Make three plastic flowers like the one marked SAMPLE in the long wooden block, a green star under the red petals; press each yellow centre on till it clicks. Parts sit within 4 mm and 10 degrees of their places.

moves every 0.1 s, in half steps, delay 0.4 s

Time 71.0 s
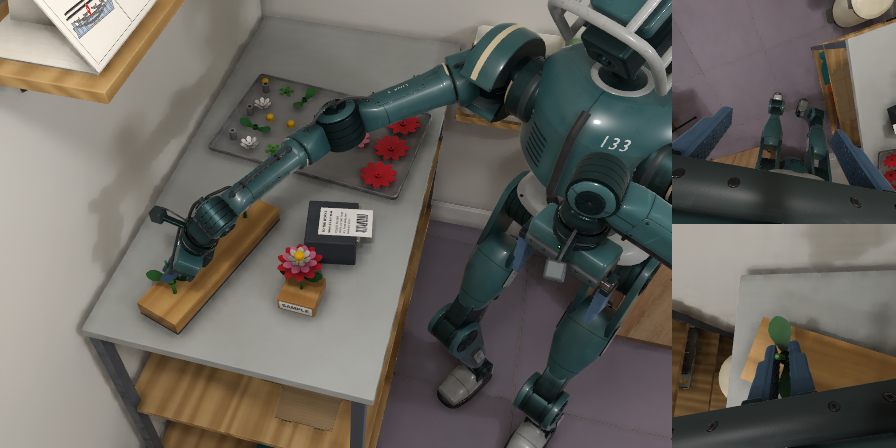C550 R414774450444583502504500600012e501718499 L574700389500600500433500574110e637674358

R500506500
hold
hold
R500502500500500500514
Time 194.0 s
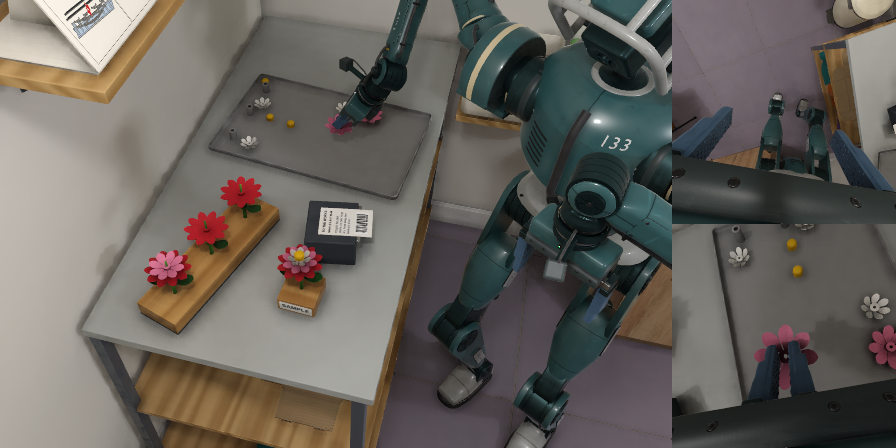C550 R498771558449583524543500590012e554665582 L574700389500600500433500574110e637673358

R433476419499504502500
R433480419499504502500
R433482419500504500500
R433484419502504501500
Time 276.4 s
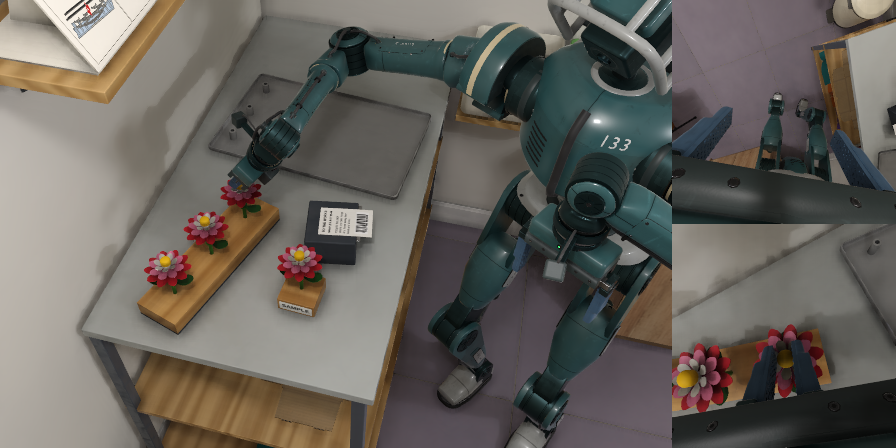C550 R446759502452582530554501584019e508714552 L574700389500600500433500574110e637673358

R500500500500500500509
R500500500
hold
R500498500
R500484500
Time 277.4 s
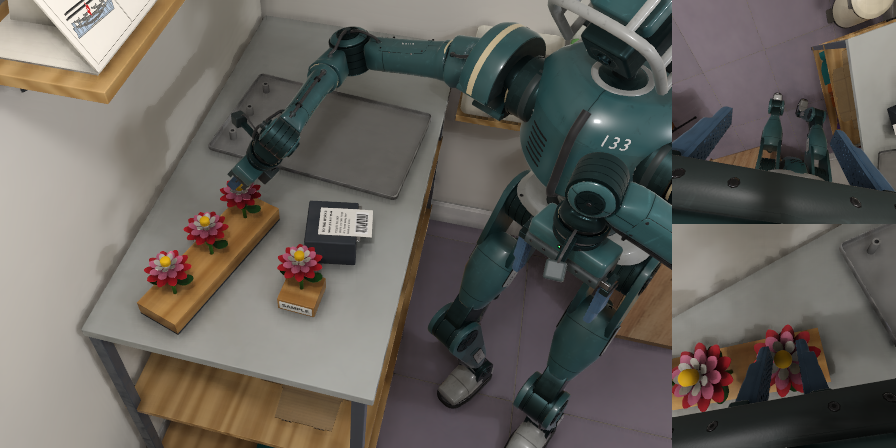C550 R446758502452582530554501584028e508714552 L574700389500600500433500574110e637673358

R533430562
R539444570
R539464570501500498500
R535478565
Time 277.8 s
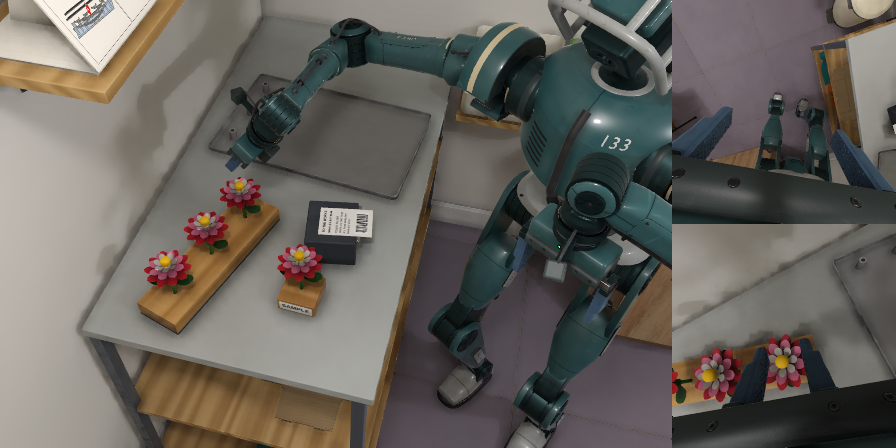C550 R448744505452582530554501584040e508709555 L574700389500600500433500574110e637673358

R528492552
R523502541
R513508525
R505510512
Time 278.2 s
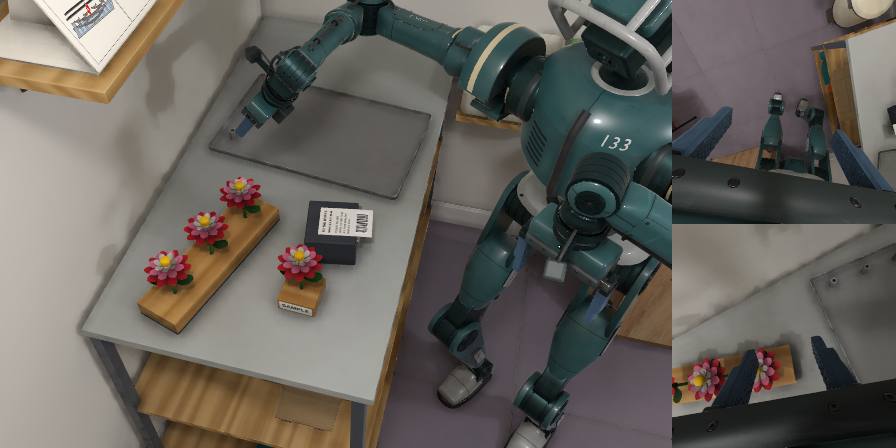C550 R455732519452582530554501584060e517698568 L574700389500600500433500574110e637673358

R501508502
hold
hold
R495492490
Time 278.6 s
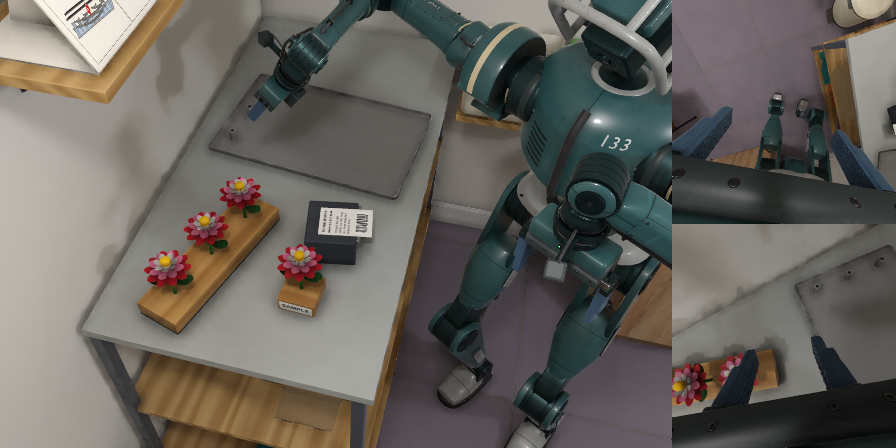C550 R460731528452582530554500584060e526690576 L574700389500600500433500574110e637673358

R488486478
R477494458
R469506443
R464520433
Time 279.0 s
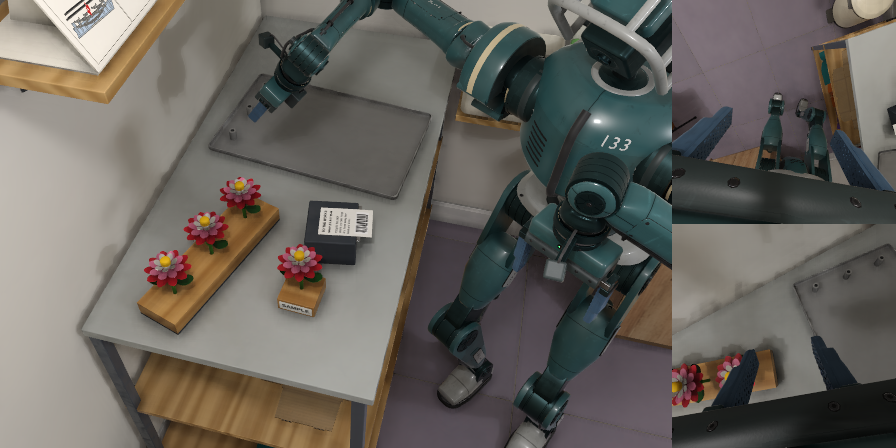C550 R460732528452582530554500584060e526690575 L574700389500600500433500574110e637673358

R461530430500500500476
R464542433
R469552438e467538444
R475558453e479530458
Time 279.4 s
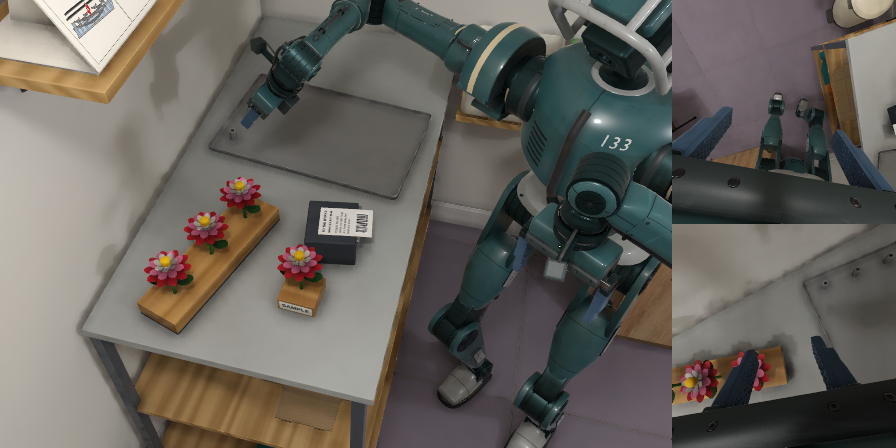C550 R456731520452583530554500584060e518697569 L574700389500600500433500574110e637673358

R483556468
R491550483
R496538493
R499526498
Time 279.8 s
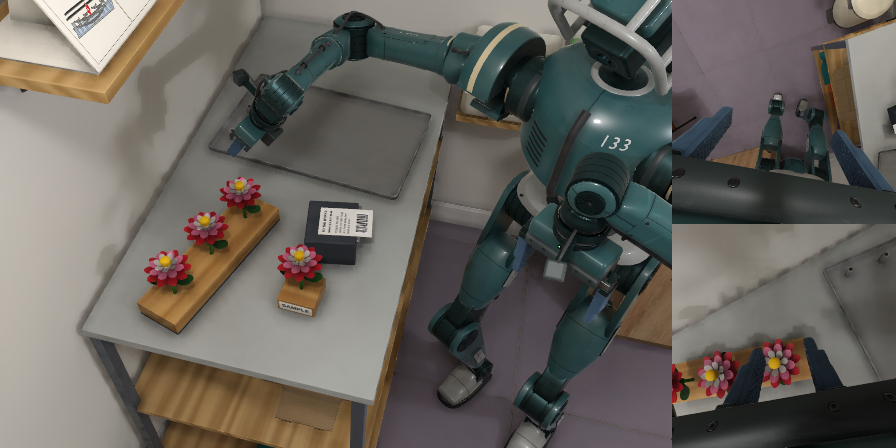C550 R449740506453583530554500584039e508709555 L574700389500600500433500574110e637673358

R501516498
hold
R500502500
hold
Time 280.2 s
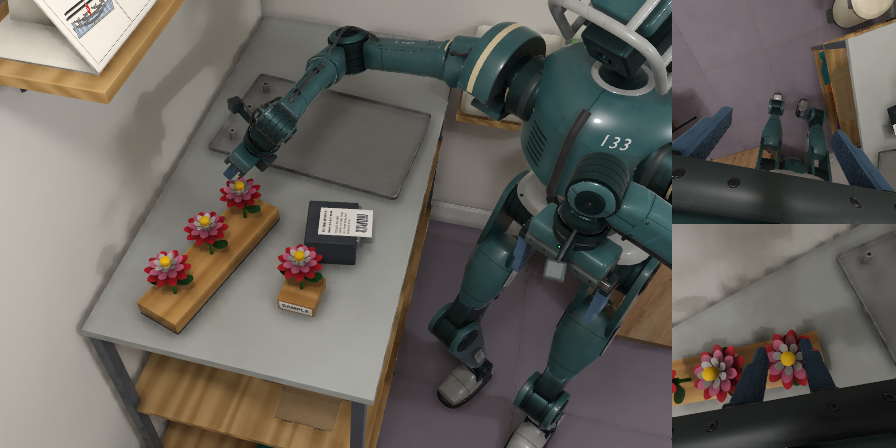C550 R446750501453583530554500584036e507713551 L574700389500600500433500574110e637673357

hold
R498512499499500502494
R498526499
R499532502
R499528502
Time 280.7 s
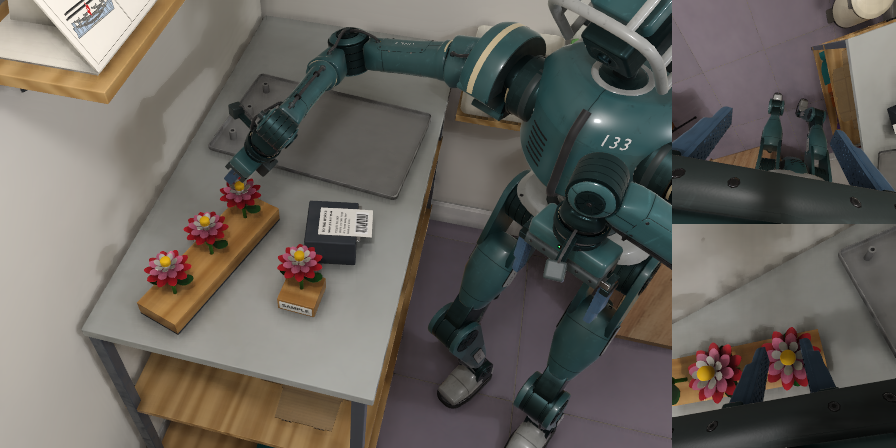C550 R446753501453583530554500584036e507714551 L574700389500600500433500574110e637673357

R500518500
R501510498
R500506500
hold
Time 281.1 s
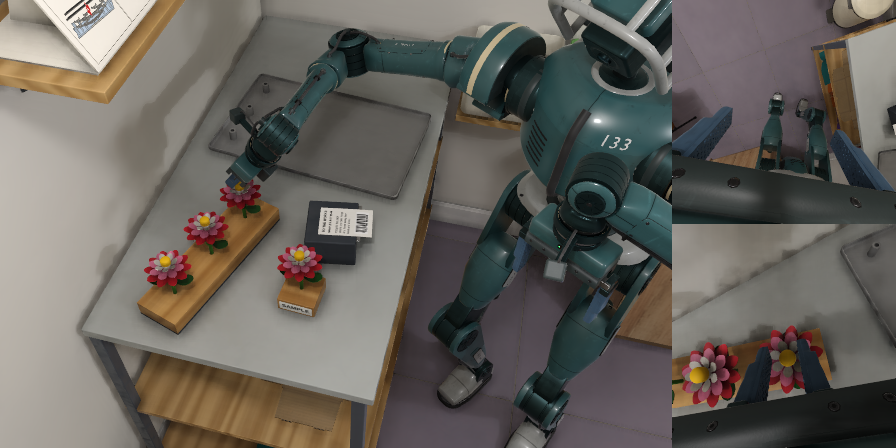C550 R446758501452582530554501584030e508715551 L574700389500600500433500574110e637673357

hold
R500498500500500500470
hold
hold
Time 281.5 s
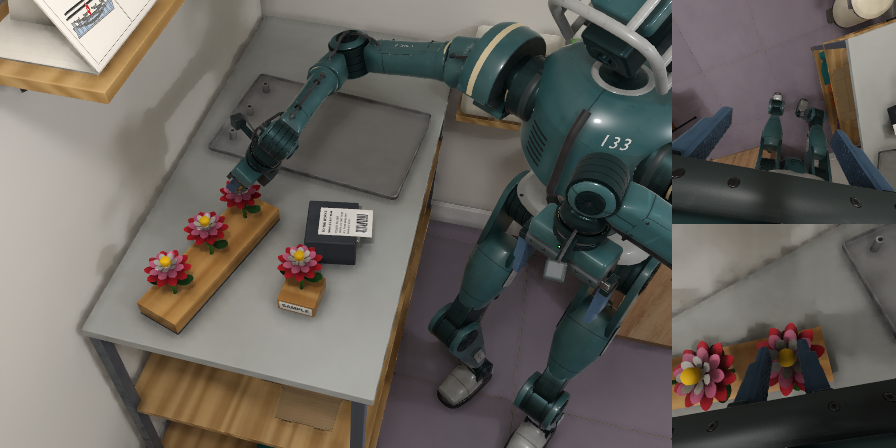C550 R446760501452582530554501584030e508716551 L574700389500600500433500574110e637673357

hold
hold
R502500501
R501500502
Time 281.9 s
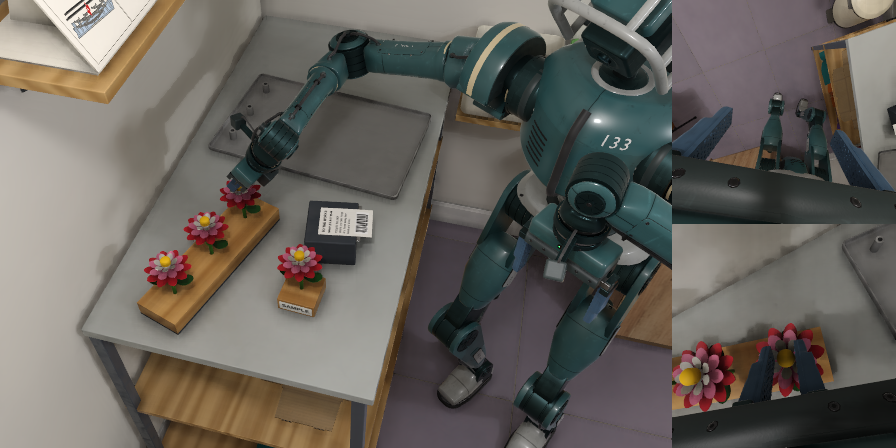C550 R446760501452582530554501584020e508715551 L574700389500600500433500574110e637673357

R503500505
hold
hold
hold
R501500502502500499515
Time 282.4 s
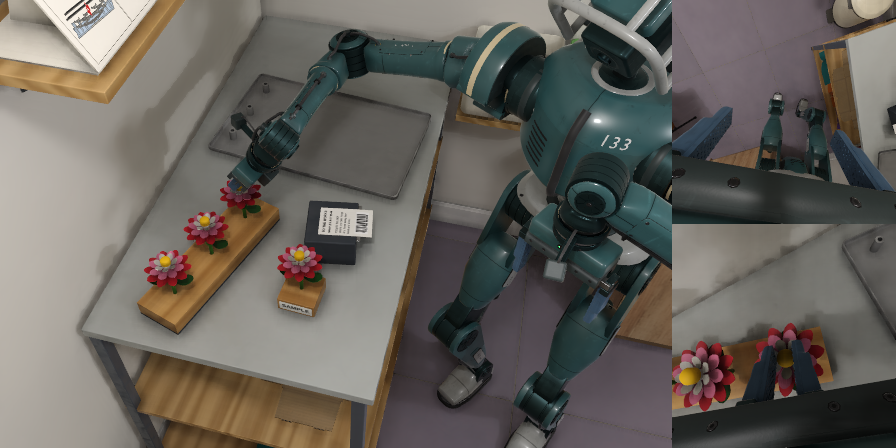C550 R446760501452582530554501584019e508715552 L574700389500600500433500574110e637673357

R501500502502500499511
R500500500
hold
R500492500
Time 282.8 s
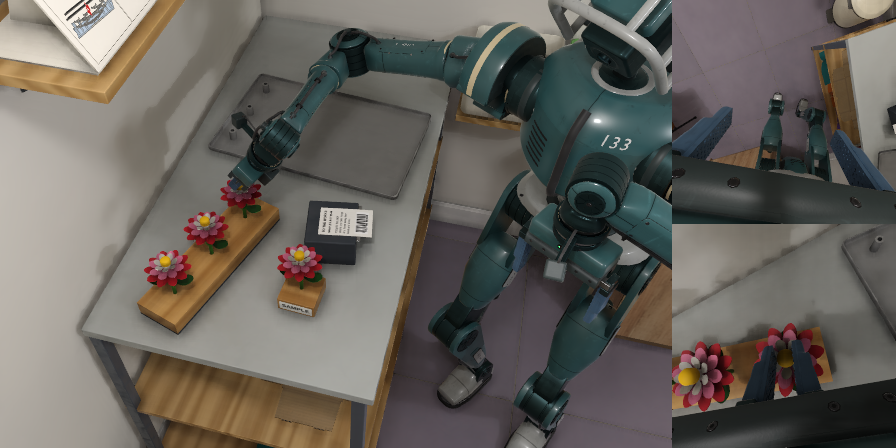C550 R446760502452582530554502584019e508715552 L574700389500600500433500574110e637673357

R500478500
R506464494
R519456487
R529444480500500500530
